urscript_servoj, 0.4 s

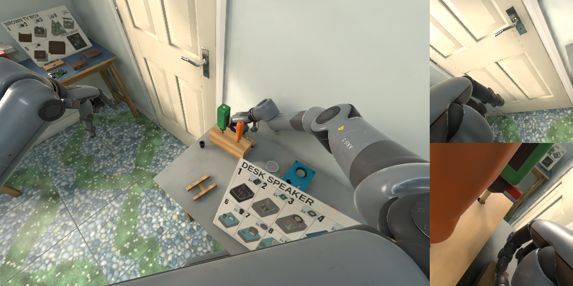R joints 60 38 -116 38 7 28 84, 669 -239 22, 0 0 -100, 71 70 0, 0, tips 17 35 108, 25 54 109, 6 44 69, -13 40 60. L joints 21 57 -15 124 53 -80 25, 557 236 334, -1 0 -100, -94 34 1, 68, tips 17 12 122, 29 -101 125, 6 -44 75, -13 -40 66. Torso joints 768. Base. Head -11 54. Camera 121 -14 733, 57 -12 -81, -20 -98 0
servoj([1.0472, 0.6576, -2.0227, 0.6569, 0.1284, 0.4808, 1.4723]) # right
rq_move(255) # right
set_thumb([0.017, 0.035, 0.108]) # right
set_index([0.025, 0.054, 0.109]) # right
set_middle([0.006, 0.044, 0.069]) # right
set_ring([-0.013, 0.040, 0.060]) # right
servoj([0.3716, 0.9879, -0.2604, 2.1636, 0.9247, -1.3911, 0.4302]) # left
rq_move(74) # left
set_thumb([0.017, 0.012, 0.122]) # left
set_index([0.029, -0.101, 0.125]) # left
set_middle([0.006, -0.044, 0.075]) # left
set_ring([-0.013, -0.040, 0.066]) # left
set_torso([0.768])
set_base([0.000, 0.000, 0.0000])
set_head([-0.1996, 0.9481])

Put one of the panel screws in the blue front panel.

servoj([1.0889, 0.7437, -2.0148, 0.7941, 0.0912, 0.4363, 1.4919]) # right
set_thumb([0.018, 0.038, 0.106]) # right
set_index([0.025, 0.050, 0.107]) # right
set_middle([0.006, 0.044, 0.066]) # right
set_ring([-0.013, 0.041, 0.059]) # right
rq_move(73) # left
set_index([0.029, -0.105, 0.124]) # left
set_ring([-0.013, -0.041, 0.066]) # left
set_base([0.000, 0.000, 0.0001])
set_head([-0.1984, 0.9469])
